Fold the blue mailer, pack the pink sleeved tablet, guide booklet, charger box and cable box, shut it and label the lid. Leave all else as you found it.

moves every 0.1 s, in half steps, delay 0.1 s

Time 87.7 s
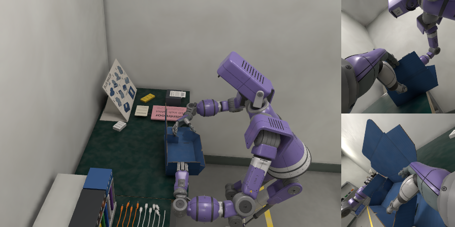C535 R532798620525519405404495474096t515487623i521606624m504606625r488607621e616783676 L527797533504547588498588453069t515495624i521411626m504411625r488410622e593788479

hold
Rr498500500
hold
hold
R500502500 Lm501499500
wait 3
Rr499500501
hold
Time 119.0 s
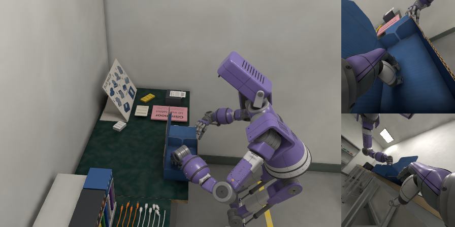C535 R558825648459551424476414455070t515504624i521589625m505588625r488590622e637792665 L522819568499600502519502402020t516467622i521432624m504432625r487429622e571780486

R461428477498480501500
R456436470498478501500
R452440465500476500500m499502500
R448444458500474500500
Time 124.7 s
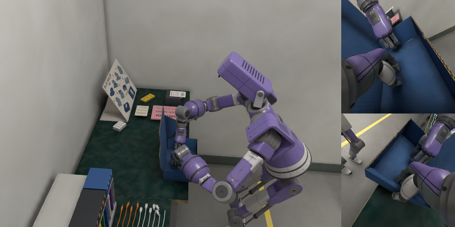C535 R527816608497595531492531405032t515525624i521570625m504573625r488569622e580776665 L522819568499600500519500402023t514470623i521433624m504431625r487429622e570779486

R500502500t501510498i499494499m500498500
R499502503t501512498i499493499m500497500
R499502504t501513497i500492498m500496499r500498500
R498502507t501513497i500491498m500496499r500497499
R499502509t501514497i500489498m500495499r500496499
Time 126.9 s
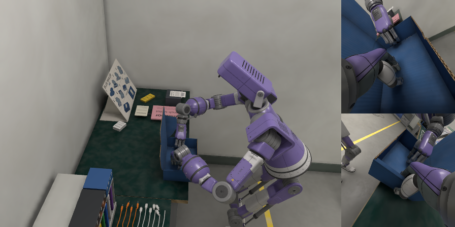C535 R527817612495599511493511401004t515540622i522558624m504560623r488560621e588776671 L522819568499600500519501402023t515470623i521433624m504431625r487429622e570779486

R496508499493498498500t503524489r500497499 L509500497t501509501i500494501m500496500r500498500
R494510500494498500500t502521491i499484494m501494498 L520476502499502498500t501510501i500493501m500495500r500496500
Rt502519492i501485494m501495498 L528444514502504499500t500507501i500494501m500496501
Rt501517493i501486495r500498500 L539426540504508501500
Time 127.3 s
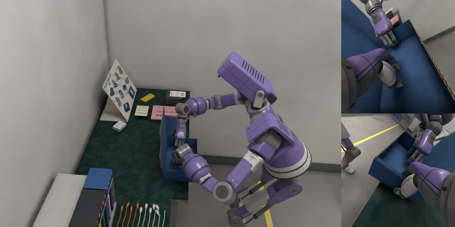C535 R527817611495600508494507400004t515540622i519558624m504559623r488559620e588776671 L524817568500600500519500402035t515478624i521428625m504427625r487427622e571779486

Rt500516494i500487495m500496498r500499500 L553430569508514499500
R496508499t500515494i500488495 L561438587510520499500
Ri500489496m500497499r500498499 L562438595511522501500
R496510499t500515494 L553454594509518501500
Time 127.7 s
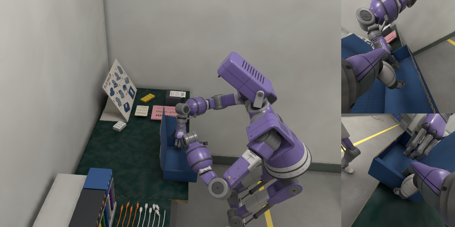C535 R527817611495600507494507400004t516539623i521558624m504558623r488559621e588776671 L536801583500600506508506400041t515481624i521425626m504425626r487425622e566778491

R496512499t500515495 L541480590506512500500
R498516501t500514495i499490496 L525498574504506499500
R498518501r500499500 L514504552
R498518501 L505514526502502499500
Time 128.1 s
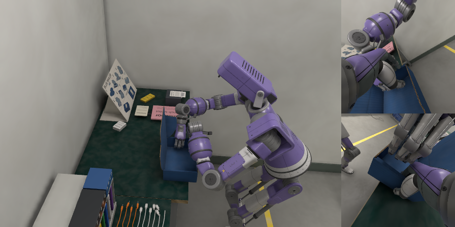C535 R527817611495600507494507400005t515538623i521557624m505558623r488558620e588776671 L544796599500600510500510400041t515481624i521425626m504425626r487425622e561780505

R498518501 L501524510
R498520501i500492497 L498530501
R498520501 L497528497
R498518501 L499522496
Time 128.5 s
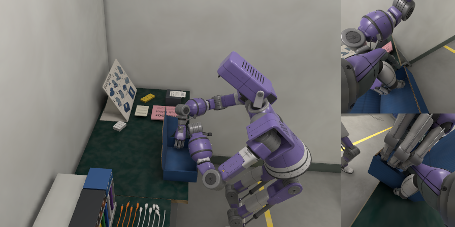C535 R526819611495600507494507400005t515538623i521557624m505558623r488558620e588777671 L545801602500599511499511401041t515481624i521425626m504426625r487425622e562782508

L497528492m500499500
L497534492i501500500
Rt500515495i499493498r500498499 L497540491
L497540492m500499500
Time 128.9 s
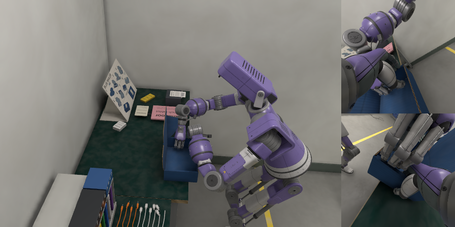C535 R526819611494600507493507400004t515538623i522557623m505558623r488558620e588777671 L545801602500599514499514401042t515482624i521423625m504425625r487425622e563783506

Li500503501
L498538494i500504501
Li500505501
hold
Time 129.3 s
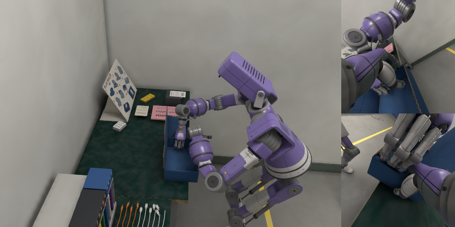C535 R526819611494600507494507400005t514537623i521556623m505558623r487558620e588777671 L545802602500599516499516401043t515482624i521422625m504425625r487425622e564783505

Li499506501m499499501
Ri499494498 Lt500499500i499503501r500501500
R499514503499498498500t500507498i500497500m500499500r500499500 L497530497t500495500i500505501m500504501r500505500
R499508503t500499500i501500500m500501500r500501500 L497520499487498500500m500505500
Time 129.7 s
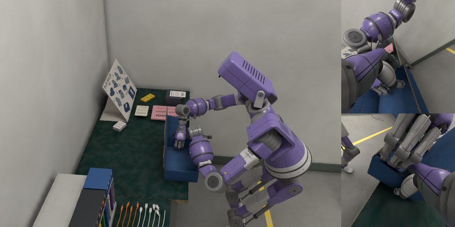C535 R526819611494600507494507400005t514537623i521556623m504558623r487558620e588777671 L545802602500599516499516401042t515481624i521422625m504425625r487425622e564783505

R497502503i500501500 L495504497
R499498503502498499500t500499500i500502500m500502500r500502500 L493484492488498502500
R500492500t500498500i500502500m500502500r500503500 L483472461490498501500i499506500
R504486499t500497500i500503500m500503500r500504500 L471468419492498501500i499502500
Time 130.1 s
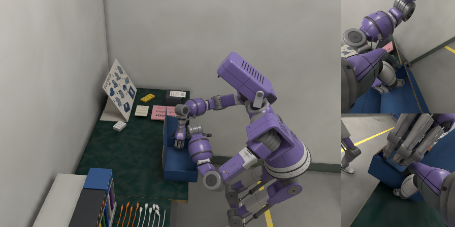C535 R526818611495600507495507400009t514535624i521559624m504559623r487559620e588777671 L544799600500599511500511401034t515477624i521426626m504430625r487430622e562782506

R508486499t500490500i500510500m500509501r500509501 L462478388492500501500t500495499i500503499m500501500
R513486500i500511501m500508502r500508501 L456482378492500501500t500499500i500502500m501500500
R513484500t501493500i500507501r500506501 L457490379491502499500t500501500i500502500
R513480500t501496501m500503501 L460500381489504499500m500499500
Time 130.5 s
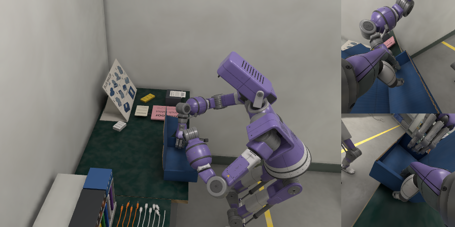C535 R528815611495600507495507400027t514526624i521569625m504568625r487568621e588776672 L536795577499600506501506400029t515475624i521430625m504431625r487430622e564776491

R516466499r500502500 L457508379489504499500
R523448499r500501500 L457510379489504499500
R522436503499500498500 L463508392491504499500
R522432509499500496500 L469508407491504499500
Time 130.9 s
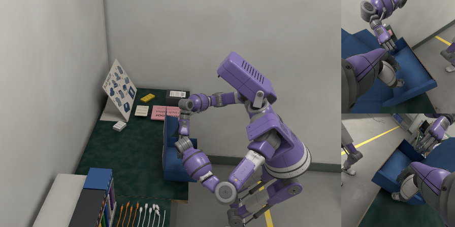C535 R532806611495600507495507400031t515523625i521570625m504570625r487570621e589773674 L527796552500600499498499400032t515477624i521430626m504430625r487430622e569769477

R517446518497500492500 L478508434494504500500
R511468526497500491500 L483504457
R504496524497500492500 L492510477496500499500
R502514512 L497518491
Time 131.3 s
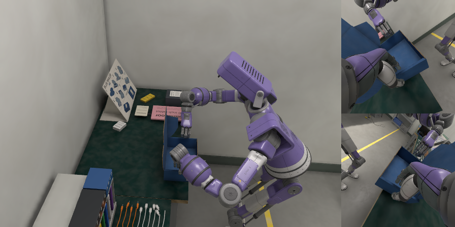C535 R535797615499600506495506400031t515523625i521569625m504570625r487570621e589769678 L523797539500600496496496400032t515477624i521430626m504430625r487430622e572765471

R501524502 L499526498
R500528500 L499528498
R499526503 L501528497
R500532506i500502501 L500536494e507504496
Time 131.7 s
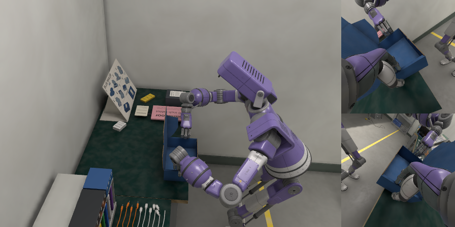C535 R535800615500600504495504400030t515523625i521568624m504569625r487570621e591769678 L522800538500600496496496400031t515477624i521432625m504430625r487430622e573766471

R498538507m499502501 L499540492i500498501
R499540509 L499542492i500497502
R499540509i499503503 L499542492m500499501
Ri500504503 Li501496502
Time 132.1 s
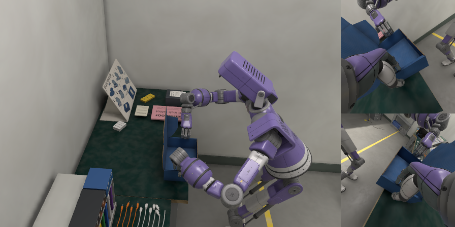C535 R536800615499600502496502400030t515523625i521568624m504568624r487570621e591770678 L523800539499600498496498400030t515477624i521432624m504431624r487430622e573766470

R494504500500500500500i500505503m500504502r500501500 L494504500499500498500m500499502
Ri500506503m500505502 Li501495503m500498502
Ri500506502m500503501
Ri500500499m500499500 Li500501499
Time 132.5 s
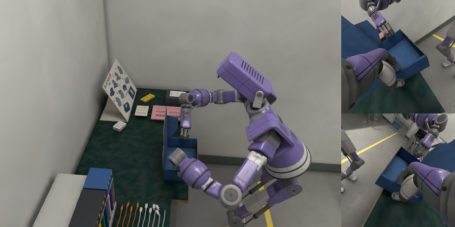C535 R535801615500600500496500400034t515523625i521573627m504572626r487571621e592770678 L522800539500600500496500400032t515477624i522428627m504431625r487430622e573766470

Ri500498499
R498496501502500499500i500497499 L500500500t500503500i499498499m500495501r500496500
R498484501i500497499m500498499 L502490499498500501500t500505500i499495500m500492501r500495500
R504480501496504499500 L503472503i500496500m500491501
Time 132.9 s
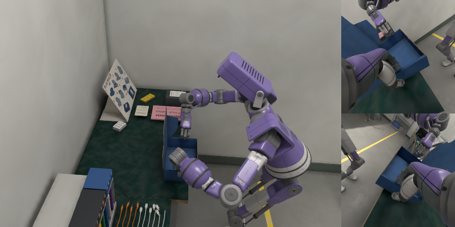C535 R535801615499600502496502400034t515523625i521573626m504572626r487571621e591770678 L522800539500600499496499400033t515477624i521429625m504430625r487429622e573766470

R516488503484510501500 L507446508m500497500
R525498504476516504500 L510430528500498500500m500501499
R529504505472520503500 L510424568500496500500
R525510504473520503500 L511428600500494500500
